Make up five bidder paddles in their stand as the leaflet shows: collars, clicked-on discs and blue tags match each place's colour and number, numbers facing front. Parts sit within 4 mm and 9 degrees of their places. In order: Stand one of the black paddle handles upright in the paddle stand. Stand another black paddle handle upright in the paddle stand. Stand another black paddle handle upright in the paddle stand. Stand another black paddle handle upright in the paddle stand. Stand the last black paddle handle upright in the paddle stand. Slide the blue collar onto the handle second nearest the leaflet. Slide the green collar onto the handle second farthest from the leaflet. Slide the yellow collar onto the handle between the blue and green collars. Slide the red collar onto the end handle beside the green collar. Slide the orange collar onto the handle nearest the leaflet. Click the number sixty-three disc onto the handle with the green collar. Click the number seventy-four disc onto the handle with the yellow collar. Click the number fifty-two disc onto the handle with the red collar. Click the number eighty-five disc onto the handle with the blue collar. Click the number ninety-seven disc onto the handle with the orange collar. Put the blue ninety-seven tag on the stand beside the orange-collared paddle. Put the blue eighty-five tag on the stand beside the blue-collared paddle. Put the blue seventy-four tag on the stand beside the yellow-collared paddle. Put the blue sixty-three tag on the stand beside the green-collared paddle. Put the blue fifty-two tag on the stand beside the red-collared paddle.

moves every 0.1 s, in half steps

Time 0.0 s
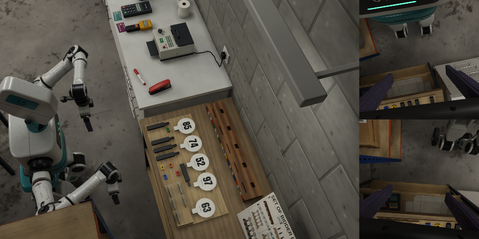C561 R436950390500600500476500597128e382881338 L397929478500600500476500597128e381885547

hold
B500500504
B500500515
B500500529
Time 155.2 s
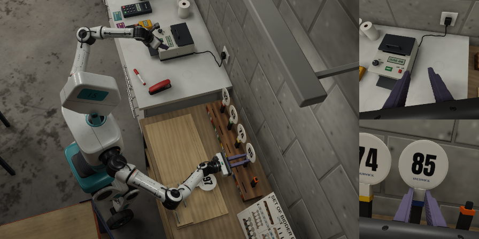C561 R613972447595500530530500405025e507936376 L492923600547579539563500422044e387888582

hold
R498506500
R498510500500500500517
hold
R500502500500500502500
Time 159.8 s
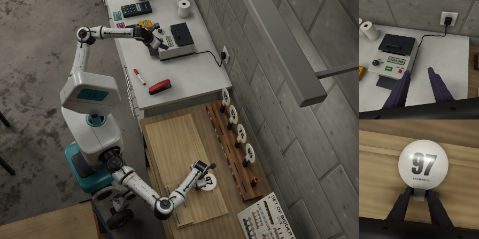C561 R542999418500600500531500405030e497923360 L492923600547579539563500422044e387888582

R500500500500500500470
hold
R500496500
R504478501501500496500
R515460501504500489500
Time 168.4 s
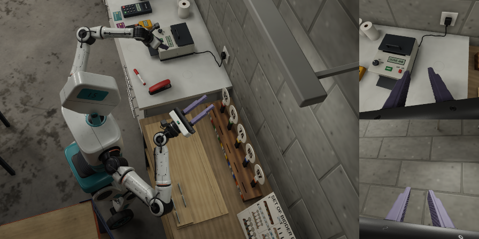C561 R542833455575454547553500415042e495908360 L492923600547579539563500423044e387888582

R435382529508496490500
R433380529506494490500e512428553
R432380527506494490500e501424553
R430382526506494490500e496426556
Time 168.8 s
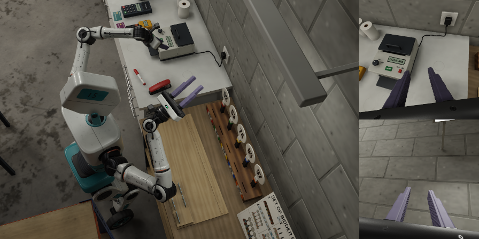C561 R528807461570447548556500417042e498892372 L492923600547579539563500423044e388888582

R430384526508494490500e490428557
R432382525508494490500
R430382526508494490500
R429382524508494490500
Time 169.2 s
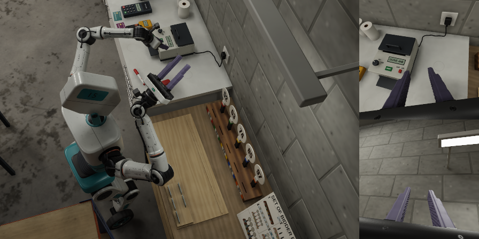C561 R514784466565441548559500420042e494876385 L492923600547579539563500423044e388888582

R429382522508494488500
R429382522508494488500
R429382522510494488500
R427384520512492487500
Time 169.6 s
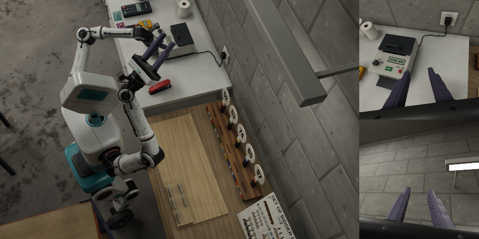C561 R497755472557433547564500423042e484861399 L492923600547579539563500423044e388888582

R426384516512492487500
R429390514512492487500
R435402510512494487500
R452426506508496490500
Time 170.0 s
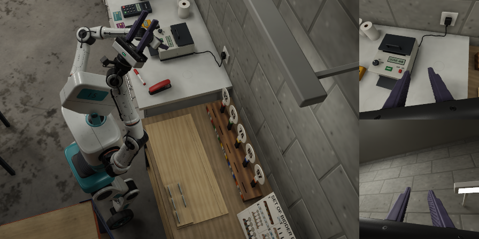C561 R481733475549426545568500426042e467851414 L492923600547579539563500423044e388888582

R470450505507496492500
R490474500
R502492498
hold
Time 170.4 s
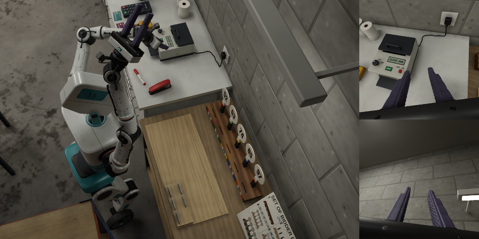C561 R479728476547424545569500427042e459849419 L492923600547579539563500422044e387888582

hold
hold
hold
B500500498
B500500494
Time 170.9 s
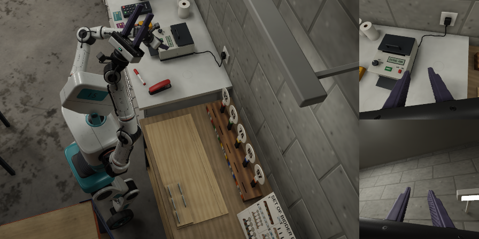C561 R479728475547423544569500427042e459849419 L492923600547579539563500422044e388888582

B500500487
B500500480
L502500498 B500500473
R500500498 B500500466
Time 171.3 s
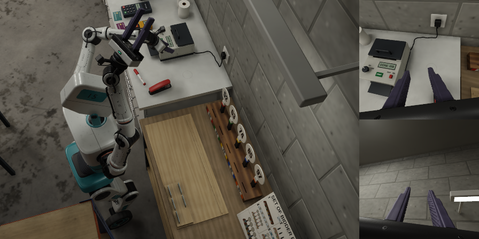C561 R480728470550423541563500423042e457849416 L502923593550579535557500418044e395888582

R500500498 B500500460
L502500500 B500500454
B500500448
B500500443
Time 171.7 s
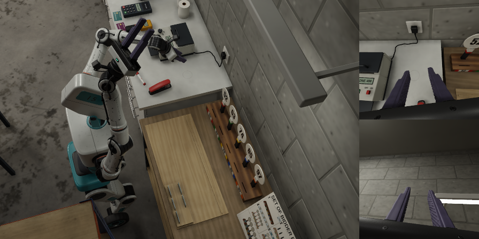C561 R481728459554423534553500415042e451849408 L518923578554579529547500412044e413888581

R500500498 B500500439
R500500498 B500500434
L500500498 B500500429
B500500426
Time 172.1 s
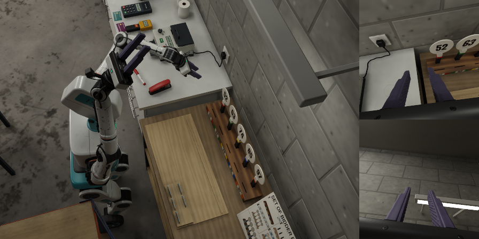C561 R480728442560423523535500406042e440849398 L540923552559579517528500404044e437888576

B500500423
B500500421
B500500419
B500500417
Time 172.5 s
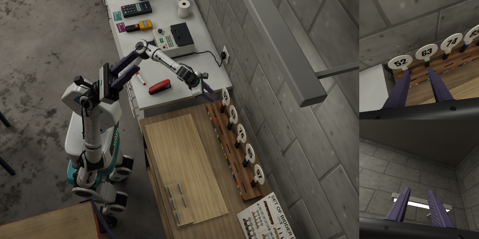C561 R473728420564423506509500400042e425849389 L561923509561579501501500400044e465888562

L502498498 B500500416
B500500416
L500500500 B500500417
B500500418
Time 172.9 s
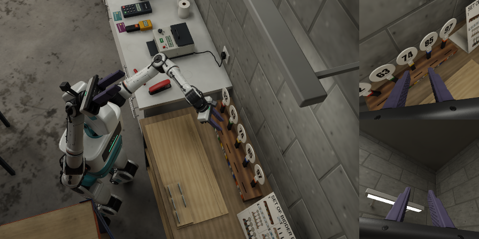C561 R461728402563423489483500401042e407849384 L569923465559579486476500403044e490888541

B500500419
B500500421
B500500424
B500500427
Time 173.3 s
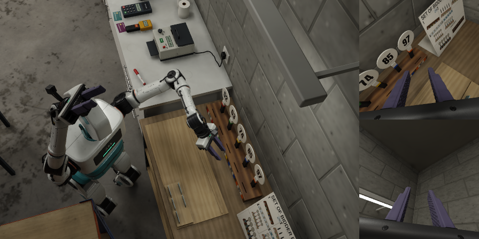C561 R447728388559423475460500408042e389849383 L566923424554579472454500411044e507888516

B500500430
B500500435
B500500440
L500500502 B500500445
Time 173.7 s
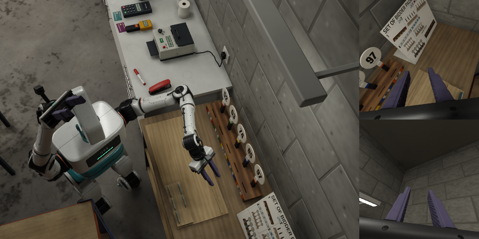C561 R434728380554423465445500417042e375849386 L558923395549579463439500421044e517888493

B500500450
B500500456
B500500462
L500500502 B500500469
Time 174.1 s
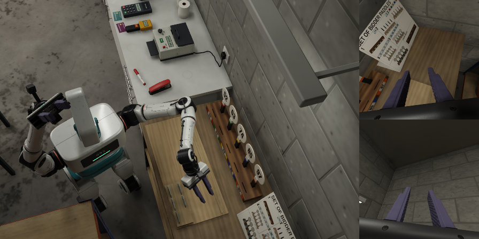C561 R422728375548423457433500426042e365849390 L547923372542579456428500431044e521888476

B500500475
R502500502 B500500482
B500500489
L502500502
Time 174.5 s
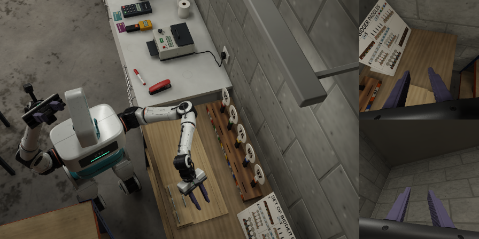C561 R419728374546423455430500429042e362849392 L543923365540579454425500434044e522888469

hold
L500500502
hold
hold
hold
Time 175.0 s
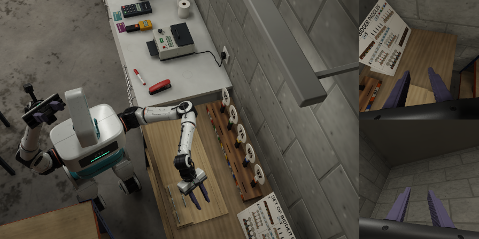C561 R419728374546423455430500429042e362849392 L543923366540579454425500434044e522888469

hold
L493516506500488500521
L482538512500472500500
L468564521500460500500
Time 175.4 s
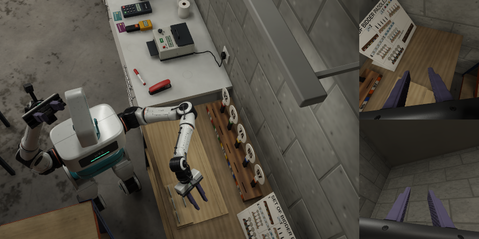C561 R419728375546423455430500429042e362849392 L541929368546579460434500425044e522888468

L455586528502452502500
L448602534502448502500e488496454
L444608535500448502500
L440608536500450502500
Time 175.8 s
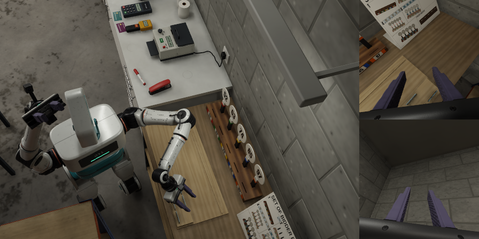C561 R418728374546423455430500429042e362849392 L529951375557580480467500406065e520888459

L438612536500452502500
L438612536500452502500e479526423
L439608538500450502500
L442600535500448502500
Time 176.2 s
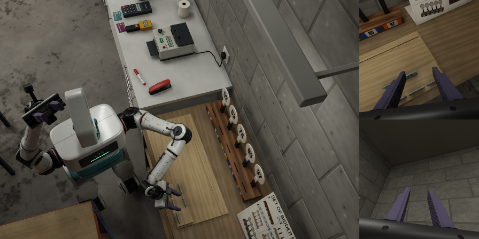C561 R418728375546423455430500429042e362849392 L516975383560580502503500400065e516894442

L447588530498450502500
L460564523498458502500
L475540516500470502500
L489520506500486502500
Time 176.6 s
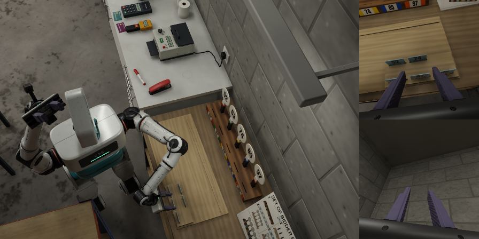C561 R419728375546423455430500429042e362849392 L508987387556580518531500405065e512903431

L497506503
hold
hold
L511510502
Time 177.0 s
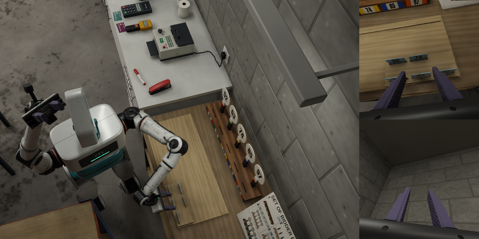C561 R419728375546423455430500429042e362849392 L508988388556581518531500405065e512904431

L521520504498498500500
L524522505e508504508
L521520504
L513520501
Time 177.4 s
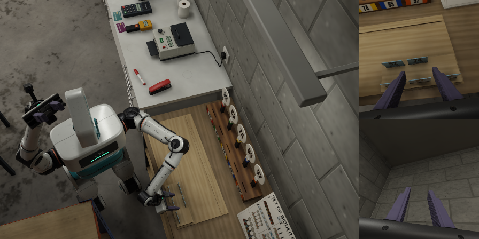C561 R419728375546423455430500429042e362849392 L513992388556581518532499405065e513905432

L504524501
L500526502
L500526500
L500524500
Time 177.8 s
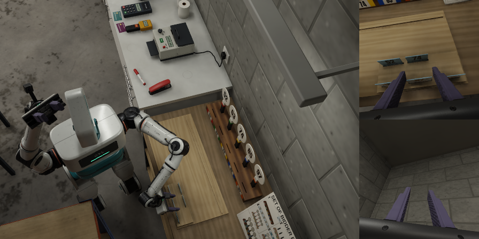C561 R419728374546423455430500429042e362849392 L513997389556581518532500405065e514909431

L500522500500500500460
L500514500500500500460
L500504500500500500460
hold
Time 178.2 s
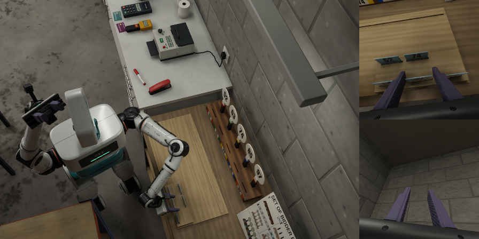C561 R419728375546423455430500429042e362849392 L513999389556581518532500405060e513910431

hold
L500500500500500500490
L500496500500500500490
L500476500500500500490
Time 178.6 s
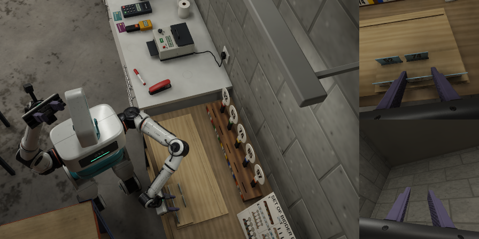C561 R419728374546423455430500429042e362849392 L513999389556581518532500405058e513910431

L504456501
L526442507
L554438515e521458547
L587444524
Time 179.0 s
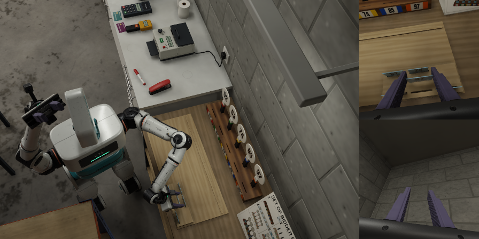C561 R419728374546423455430500429042e362849392 L522987391556581518532500405058e516903437

L611454529502500500500
L626470532
L630486533
L630498533500502498500
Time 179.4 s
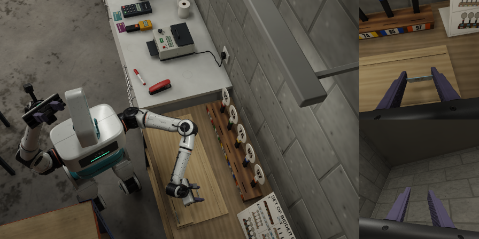C561 R419728374546423455430500429042e362849392 L549982398555581519532501405058e524902453

L630504533
L630510533
L630516533
L630518531
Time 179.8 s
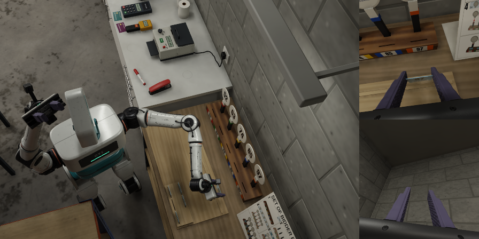C561 R419728375546423455430500429042e362849392 L578984405555581519531501405058e528907463

L628520531e512544516
L619518529
L606518528
L580512517
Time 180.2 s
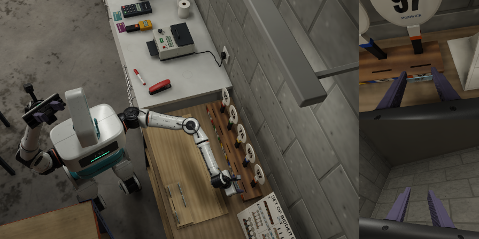C561 R419728375546423455430500429042e362849392 L600988411555581519531501405058e530915463

L553508509
L527504502
hold
hold
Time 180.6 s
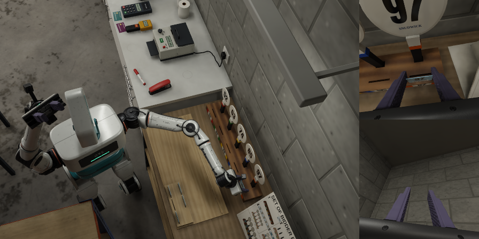C561 R419728375546423455430500429042e362849392 L607989413556581518531500405058e529917462

hold
L513500503
L524504507
L524508505
